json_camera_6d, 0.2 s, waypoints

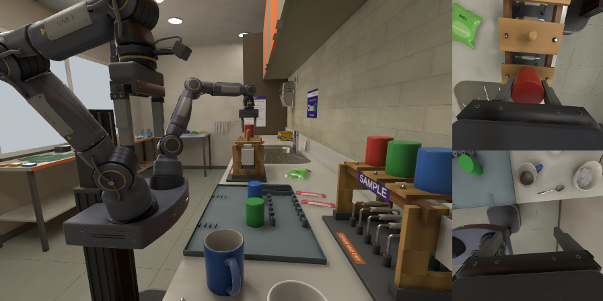R -156 -31 410, 3 98 18, -13 18 -97, 110. L 133 -119 1241, 2 98 18, -99 0 14, 56. Base. Camera 341, -3 -98 -18
{"right": {"position": [-0.156, -0.031, 0.410], "rotation": [0.991, -0.005, -0.135, -0.132, 0.180, -0.975], "gripper": 0.110}, "left": {"position": [0.133, -0.119, 1.241], "rotation": [-0.140, 0.179, -0.974, -0.990, -0.001, 0.142], "gripper": 0.056}, "base": [0.000, 0.000, 0.000]}

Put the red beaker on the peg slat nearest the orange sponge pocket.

{"right": {"position": [-0.155, -0.031, 0.410], "rotation": [0.991, -0.004, -0.135, -0.132, 0.179, -0.975], "gripper": 0.110}, "left": {"position": [0.133, -0.118, 1.241], "rotation": [-0.140, 0.179, -0.974, -0.990, -0.002, 0.142], "gripper": 0.069}, "base": [0.000, 0.000, 0.000]}
